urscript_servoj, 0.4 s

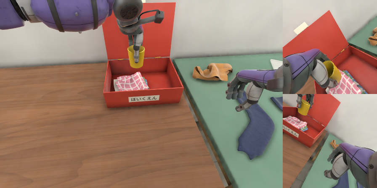R joints 138 71 -104 128 -115 63 -126, 491 -224 133, 0 0 -100, 98 17 0, 30, tips 15 24 124, 21 69 125, 4 69 125, -12 70 121. L joints 138 30 -103 88 69 -69 68, 649 97 172, 0 0 -100, -100 -8 0, 51, tips 15 -13 124, 22 -78 126, 4 -79 125, -12 -73 121. Torso joints 329. Base. Head 9 46. Camera 193 12 431, 69 11 -72, 15 -99 0
servoj([2.4027, 1.2467, -1.8066, 2.2372, -2.0086, 1.1036, -2.2042]) # right
rq_move(175) # right
set_thumb([0.015, 0.024, 0.124]) # right
set_index([0.021, 0.069, 0.125]) # right
set_middle([0.004, 0.069, 0.125]) # right
set_ring([-0.012, 0.070, 0.121]) # right
servoj([2.4106, 0.5293, -1.7911, 1.5366, 1.2085, -1.2073, 1.1903]) # left
rq_move(120) # left
set_thumb([0.015, -0.013, 0.124]) # left
set_index([0.022, -0.078, 0.126]) # left
set_middle([0.004, -0.079, 0.125]) # left
set_ring([-0.012, -0.073, 0.121]) # left
set_torso([0.329])
set_base([0.000, 0.000, 0.0000])
set_head([0.1514, 0.7993])

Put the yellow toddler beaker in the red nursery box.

servoj([2.4041, 1.2477, -1.8056, 2.2381, -2.0069, 1.1043, -2.2049]) # right
rq_move(173) # right
set_index([0.021, 0.070, 0.126]) # right
servoj([2.3789, 0.3355, -1.7810, 1.3762, 1.2155, -1.2033, 1.2093]) # left
rq_move(160) # left
set_thumb([0.015, -0.029, 0.122]) # left
set_index([0.020, -0.068, 0.124]) # left
set_middle([0.005, -0.075, 0.124]) # left
set_ring([-0.012, -0.072, 0.121]) # left
